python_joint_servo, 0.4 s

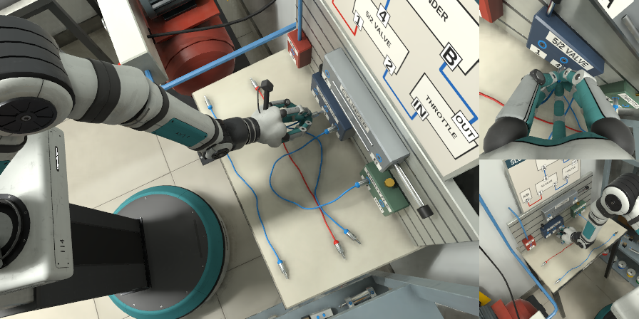R joints -13 52 113 2 -45 107, 705 145 101, 84 17 -51, 3 -96 -26, 7, tips 0 -12 147, 12 -4 147, 8 9 147, -6 9 147, -11 -4 147. Torso joints 780. Camera 594 -171 884, -8 31 -95, 96 -23 -16
arm.servo_j([-0.231, 0.915, 1.972, 0.039, -0.787, 1.872])
arm.gripper.move(0.007)
arm.move_thumb(0.000, -0.012, 0.147)
arm.move_index(0.012, -0.004, 0.147)
arm.move_middle(0.008, 0.009, 0.147)
arm.move_ring(-0.006, 0.009, 0.147)
arm.move_little(-0.011, -0.004, 0.147)
torso.move(0.780)

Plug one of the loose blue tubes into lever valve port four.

arm.servo_j([-0.239, 0.917, 1.956, 0.049, -0.773, 1.869])
arm.gripper.move(0.000)
arm.move_thumb(0.000, -0.011, 0.146)
arm.move_index(0.010, -0.004, 0.147)
arm.move_middle(0.007, 0.008, 0.147)
arm.move_ring(-0.005, 0.001, 0.143)
arm.move_little(-0.005, 0.003, 0.142)
